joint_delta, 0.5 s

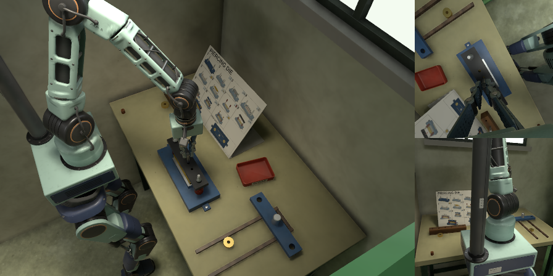R joints -24 16 -53 131 20 41 -117, 342 -140 186, 0 0 -100, -96 27 0, 12. Torso joints 414. Base. Camera 88 -711 1099, 30 52 -80, 88 -48 2

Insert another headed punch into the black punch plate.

R508521506505531486473488
